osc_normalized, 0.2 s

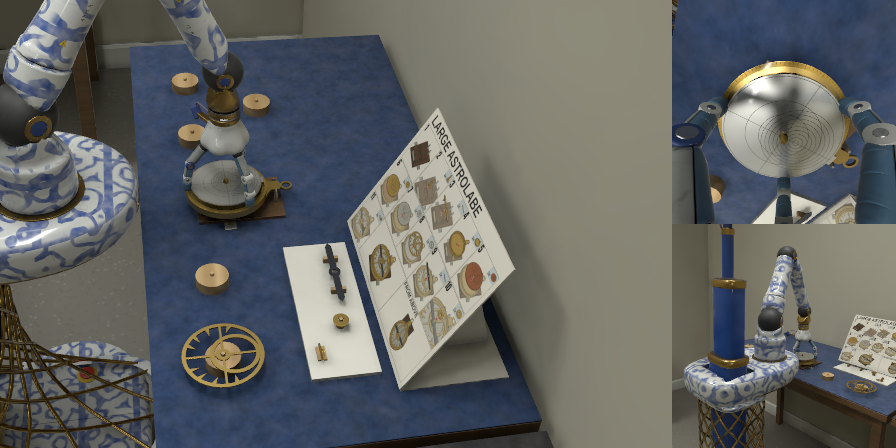R 399 96 57, 1 -1 -100, 100 2 1, 133, tips 0 -75 147, 64 36 147, -64 37 147. Base. Camera 265 -1357 1266, 18 72 -67, 98 -19 6

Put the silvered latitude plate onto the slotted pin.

[-0.001, 0.000, -0.005, 0.000, 0.000, 0.000, -0.65, 0.000, -0.017, -0.003, 0.027, 0.016, -0.003, -0.025, 0.013, -0.003, 0.000, 0.000, 0.000]
